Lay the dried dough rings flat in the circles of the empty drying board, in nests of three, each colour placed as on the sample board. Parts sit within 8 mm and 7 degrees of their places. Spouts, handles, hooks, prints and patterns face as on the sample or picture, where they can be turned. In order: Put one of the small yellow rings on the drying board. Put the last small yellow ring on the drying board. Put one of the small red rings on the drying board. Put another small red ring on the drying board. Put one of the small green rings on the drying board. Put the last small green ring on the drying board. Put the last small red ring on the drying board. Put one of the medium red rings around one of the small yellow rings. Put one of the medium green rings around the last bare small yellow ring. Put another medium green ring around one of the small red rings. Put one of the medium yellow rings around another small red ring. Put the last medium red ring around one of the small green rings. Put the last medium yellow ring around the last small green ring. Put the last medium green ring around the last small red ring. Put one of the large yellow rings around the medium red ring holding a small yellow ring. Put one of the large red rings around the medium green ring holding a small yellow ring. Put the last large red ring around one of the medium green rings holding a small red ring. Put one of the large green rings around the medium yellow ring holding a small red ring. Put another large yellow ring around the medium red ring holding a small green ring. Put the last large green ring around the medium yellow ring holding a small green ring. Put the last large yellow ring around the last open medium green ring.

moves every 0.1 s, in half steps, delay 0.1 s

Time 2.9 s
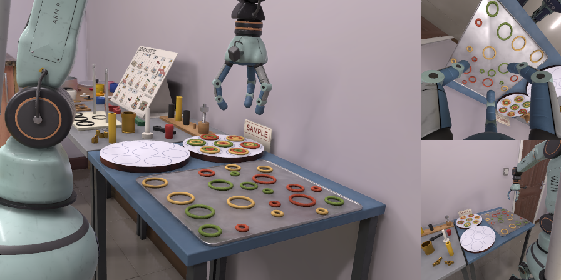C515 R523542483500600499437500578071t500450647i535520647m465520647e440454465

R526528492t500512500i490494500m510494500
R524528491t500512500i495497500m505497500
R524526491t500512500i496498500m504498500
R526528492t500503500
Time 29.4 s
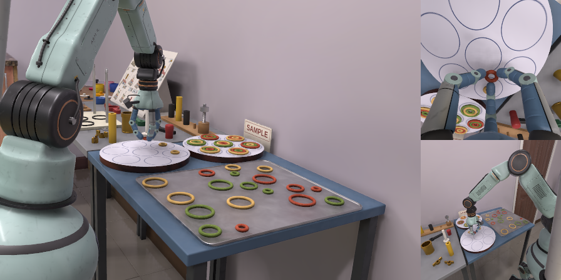C515 R454588581501600499456501590024t500481646i518510646m482510646e443473510

R446512553501498503500
R468516534501498503500
R485512515502498501500
R496506505
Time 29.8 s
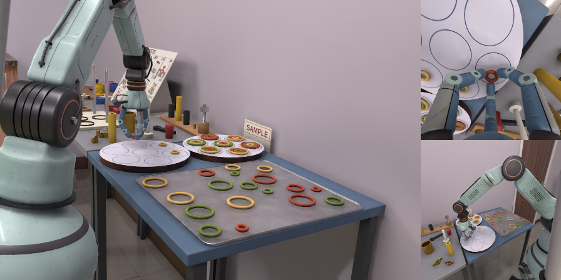C515 R444591591500600499455501589024t500481646i518510646m482510646e438479518

hold
R500500500
hold
R500506500
R498516499
R498522499
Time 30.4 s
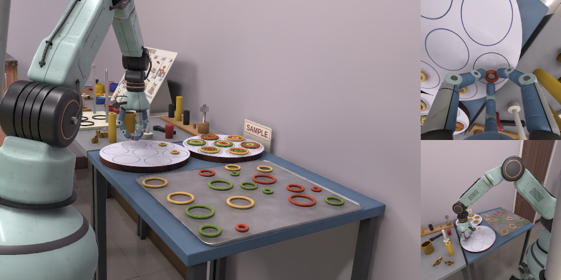C515 R444591591500600500454500589024t500481646i518510646m482510646e438480519

R498522499
R500514500t500502500i497497499m504499498
R500506500
hold
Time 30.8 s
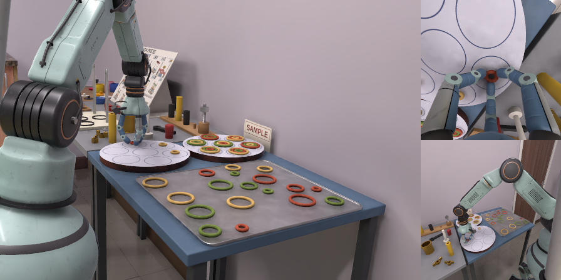C515 R443596591500600500454500589024t500481646i518510646m482510646e438481521

hold
Rt500501499i498499499m501499499
R500498500t500500499i499500500m500499500
Rt500498500i502501500m498501500
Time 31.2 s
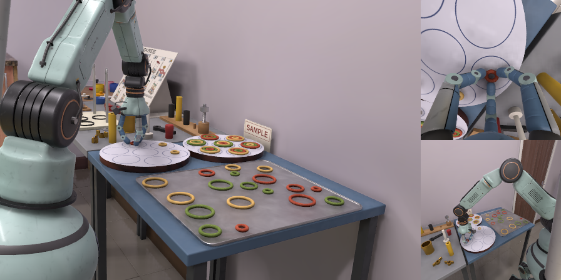C515 R443596591500600500454500589024t500481647i518510647m483510646e438481521

R500496500t500496500i504502500m496502500
R500486500t500493500i505503500m495503500
R505474498t500495500i503502500m497502501
R531468483500506500500
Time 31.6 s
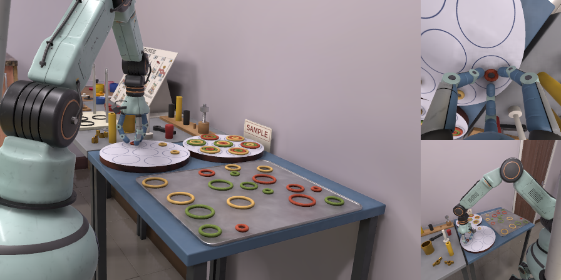C515 R443594591500600500454500589032t500476647i522511647m479512646e438481520

R561470466500512500500i500501500
R584478452500518500500
R595488448500520500500
R599496447500522500500
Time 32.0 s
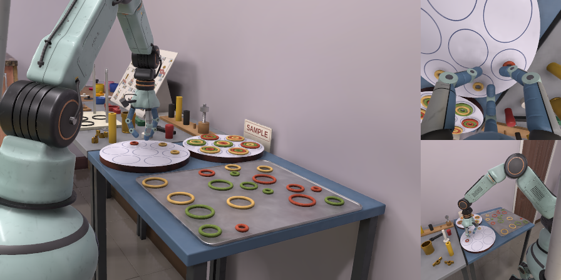C515 R455588585500600500462500592036t500474647i523513647m478513647e442476514

R600500446498524499500
R598500445498524499500
R598500445498522499500
R601500444500524500500
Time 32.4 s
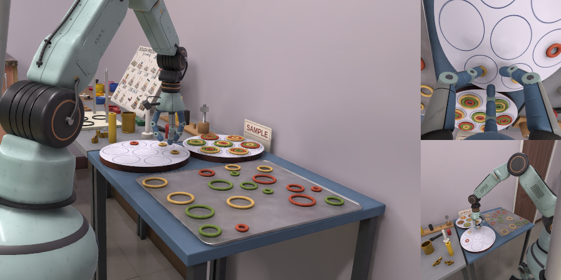C515 R476588573499600500478500597036t500474647i523513647m478513647e451474507

R600500446501524498500
R598500445499524497500
R598500447498522499500
R598500447498522499500
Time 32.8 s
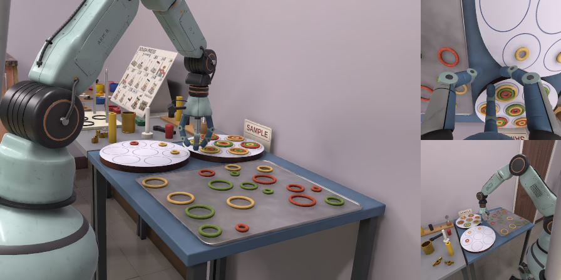C515 R498588561500600500495500600036t500474647i523513647m478513647e459474502

R598500447500524500500
R600500446501524498500
R598500447499522497500
R598502445498522499500
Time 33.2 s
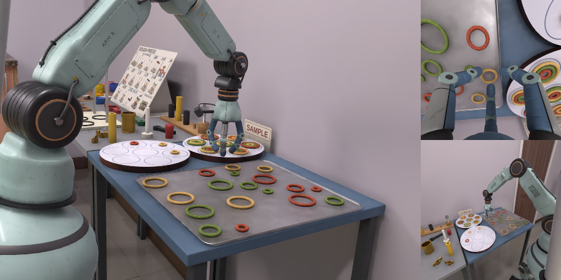C515 R519588549499600501513500599036t500474647i523513647m478513647e468477498

R598500447500522500500
R600500446501524498500
R600500446499524497500
R598500447498522499500
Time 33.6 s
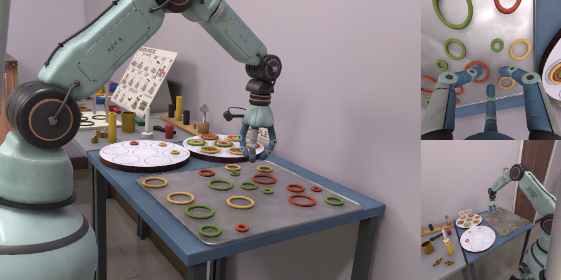C515 R541588537499600500529500596036t500474647i523513647m478513647e478482494

R600500446500522500500
R600502446501524498500
R597508449499524497500
R588520453499522497500
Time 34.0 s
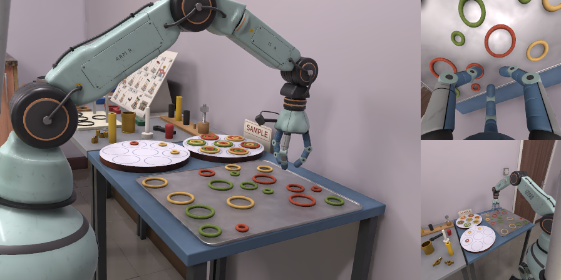C515 R562588525499600500546500589036t500474647i523513647m478513647e490492490

R578532458500522500500
R547534473500518500500
R520530489499514497500
R505516498
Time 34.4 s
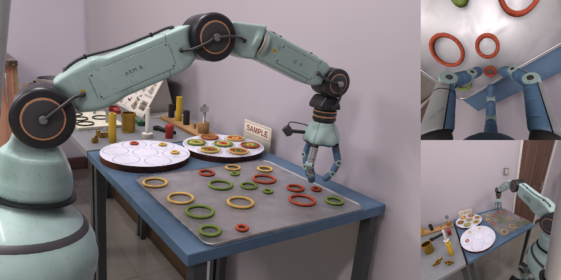C515 R578594516499600500559501581036t500474647i523513647m478513647e500506487

hold
hold
R499512502
R499522502
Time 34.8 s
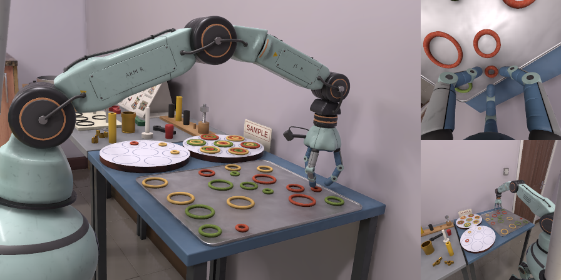C515 R579596516500600500562500579036t500474647i523513647m478513647e500507487

R500522500
R502516501
R500510500
hold
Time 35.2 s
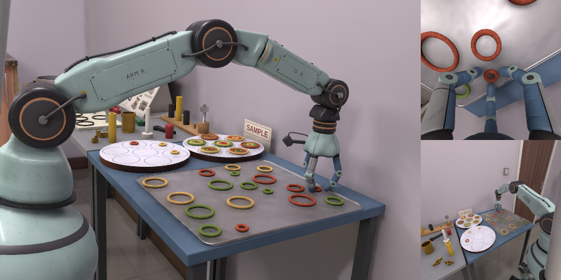C515 R579599516500600500562500579036t500474647i523513647m478513647e501509487

Rm499500500
hold
Rt500505500i496497500m504497500
R500502500
Rt500505500i495497500m505498500
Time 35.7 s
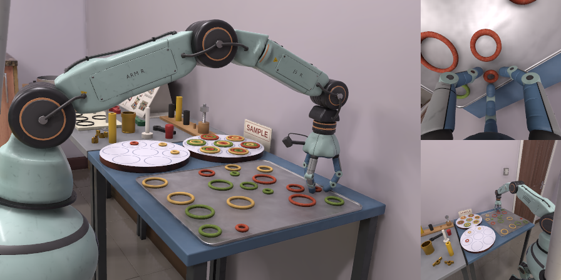C515 R579600516500600500562500579032t500476647i521512647m479512647e501509487

Rt500505500i495497500m505498500
Rt500505500i495497500m505498500
R500502500t500502499i497498498m503498498
Rt500503498i496497497m504497497
hold
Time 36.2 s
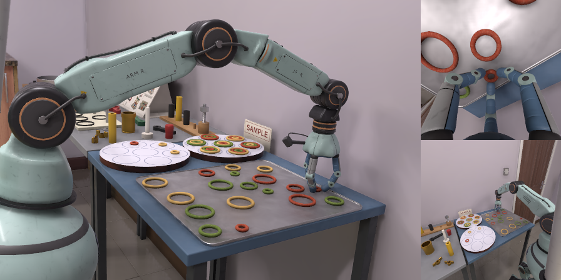C515 R579600516500600500562500579025t500480647i518510647m482510647e501509487

R500500500i496498498m504498498
hold
R500496500
R500486500
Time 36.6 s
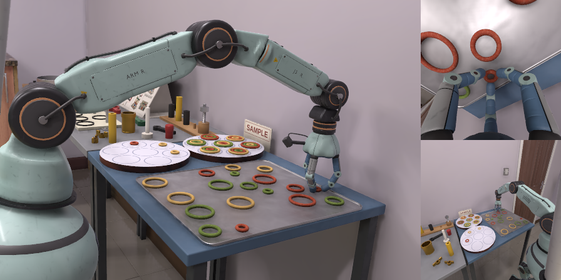C515 R579600516500600500562500579024t500480646i517510646m482510646e501509488

R497472501
R478454510
R454444519
R428454530
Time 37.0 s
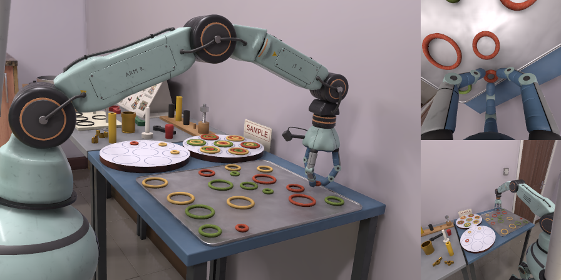C515 R577594517500600500562500579024t500480646i517510646m482510646e499505487

R411474539
R402490544
R403498543
R400500544
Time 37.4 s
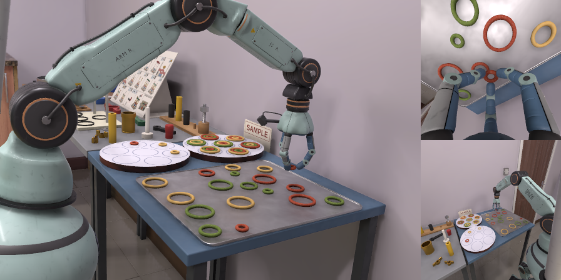C515 R559588525501600500562500579024t500480646i517510646m482510646e487489490

R400500544
R402500544
R405500543
R403500543
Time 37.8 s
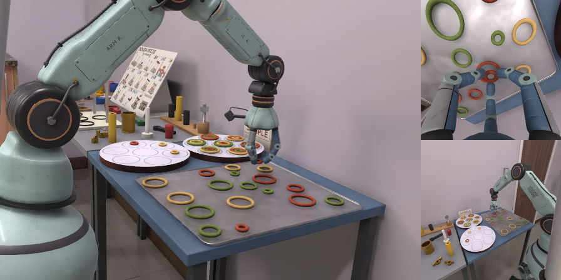C515 R538588535501600500561500579024t500480646i517510646m482510646e476479493

R403500543
R400498544501502503500
R400498544
R403500543499500502500
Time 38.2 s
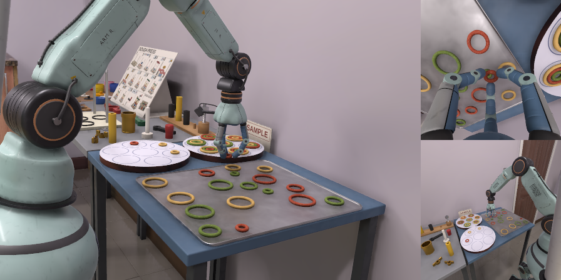C515 R516588544501600500562500579024t500480646i517510646m482510646e465473495

R400502544
R403500543
R402500544
R405500543
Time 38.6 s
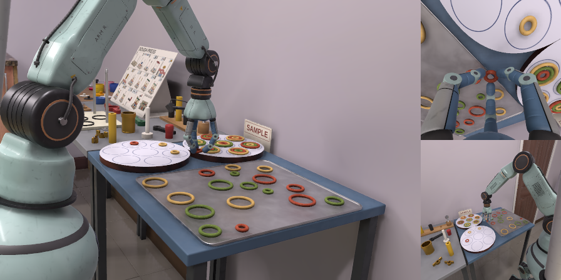C515 R498588552500600500562500579024t500480646i517510646m482510646e456470497

R402500544i497497499m504499499
R404500541
R405502542
R410506541
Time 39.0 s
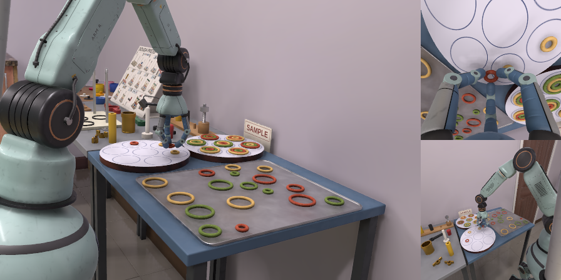C515 R474588563500600500562500579024t500480646i518510646m483510646e449469501

R418510538
R446512524
R468516512
R489510506
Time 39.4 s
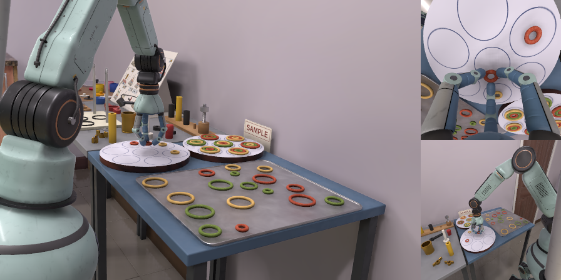C515 R457590571500600500562500579024t500480646i518510647m483510646e443470506

R497504501
hold
Ri496498498m502498499
hold
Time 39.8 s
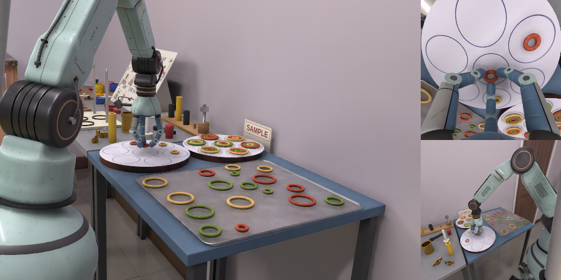C515 R455591571500600500562500579024t500480646i518510647m483510646e443471507

R502510501
R502522501
R502524501
R500518500
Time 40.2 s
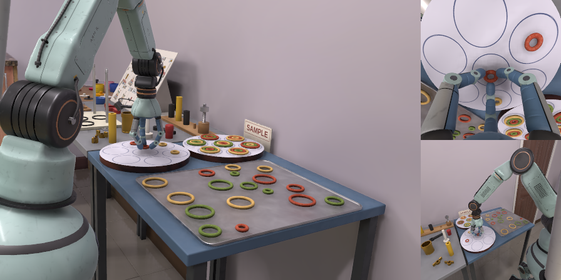C515 R455593571500600500562500579024t500480646i517510646m482509646e443472508

R500508500
hold
hold
Rt500501499i499499499m502500499
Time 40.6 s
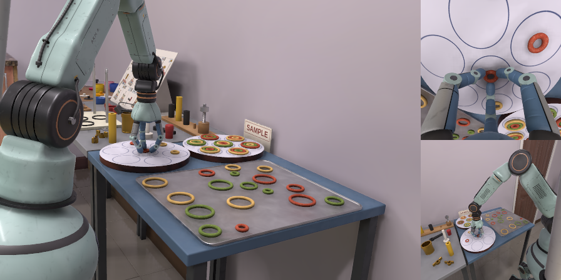C515 R455596571500600500562500579024t500480646i517510646m482509646e444473509

Rt500499500i499500500m501500500
Rt500498500i502501500m498501500
R500496500t500496500i504502500m496502500
R500486500t500496500i504502500m496502500
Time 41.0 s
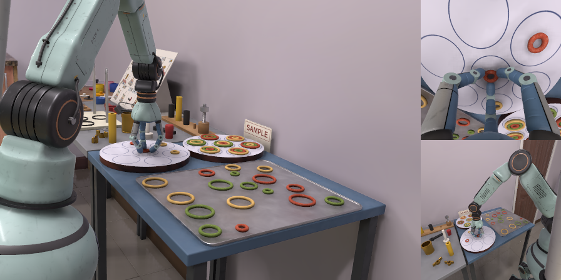C515 R455596571500600500562500579026t500479646i518510646m482510646e444473509

R505476498t500496500i503502500m497502500
R530468487500496500500
R558466473500490500500i501501500m499501500
R580476461500486500500
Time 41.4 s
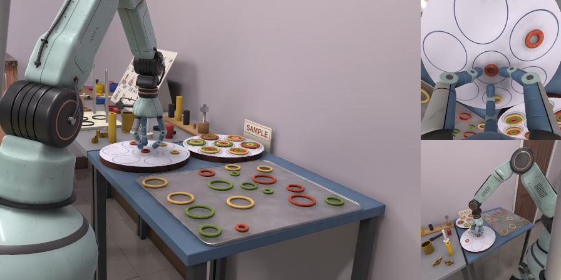C515 R458591570500600500561500579035t500474646i522512646m478512646e444471506

R594488456500482500500
R597498457500482500500
R600500456498480499500
R596500455499480497500
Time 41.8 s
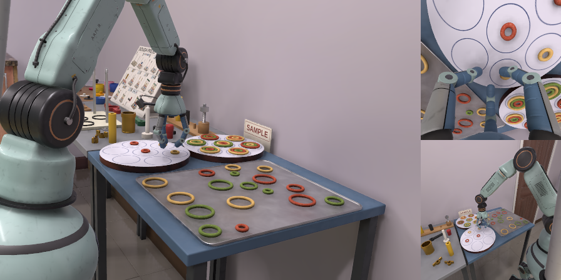C515 R477588561499600500551500586036t500474646i522513646m477513646e450469500

R597500453501480498500
R596500455500480500500
R597500457498482499500
R598504456499482497500
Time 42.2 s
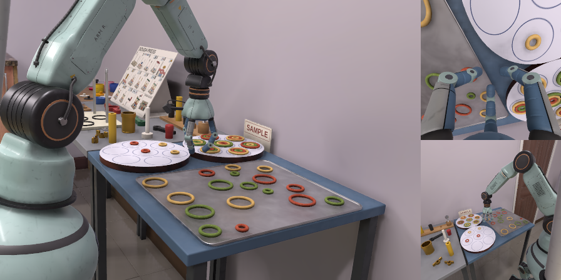C515 R496588553499600500539500592036t500474646i522513646m477513646e458470497

R596508455501480498500
R585518461501480498500
R574530467499482497500
R548532480499484497500
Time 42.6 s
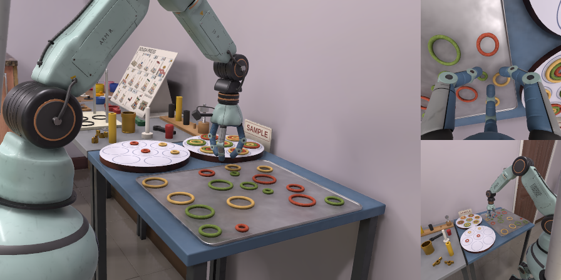C515 R519590542499600500523500597036t500474646i522513646m477513646e467474495

R522528490500488500500
R505516498500494500500
R500506500
hold
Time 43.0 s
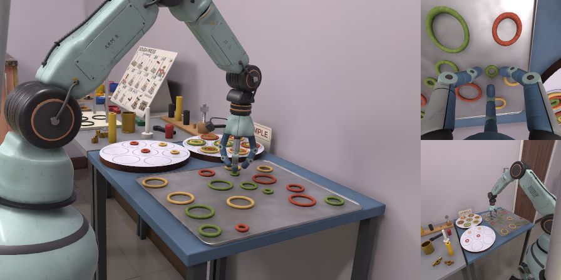C515 R525595539499600500515500599036t500474646i522513646m477513646e472479496

hold
R497510501
R497522501
R497524501
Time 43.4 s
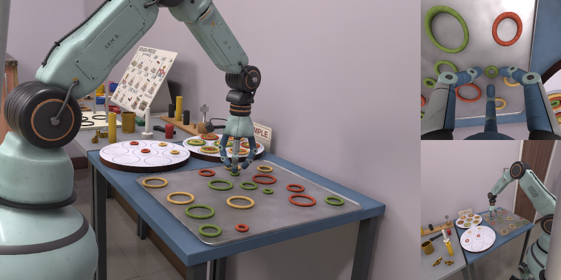C515 R525596539500600500515500599036t500474646i522513646m477513646e472479496

R500516500
R500508500
hold
hold
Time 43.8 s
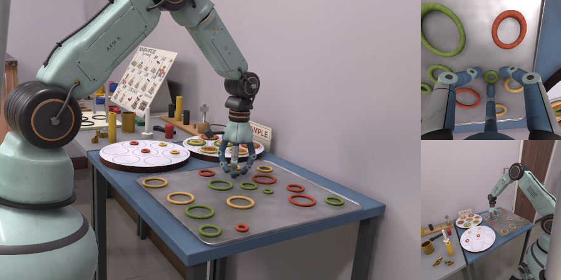C515 R525600539500600500515500599036t500474646i522513646m477513646e474480497

Rt500504500i496498500m504498500
hold
Rt500504500i496498500m504498500
Rt500504500i496498500m504498500
Rt500504500i496498500m504498500
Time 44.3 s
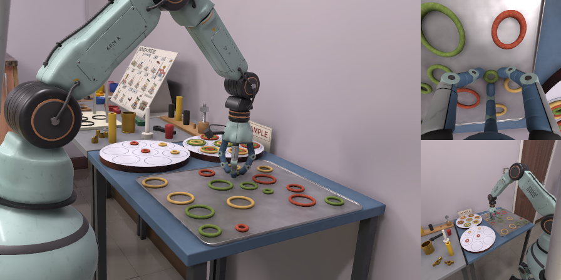C515 R525600539500600500515500599028t500478646i519511646m481511646e474480497

Rt500504500i498499500m500501500
Rt500502499i497498498m503498498
Rt500502499i496497498m505497498
Ri496497498
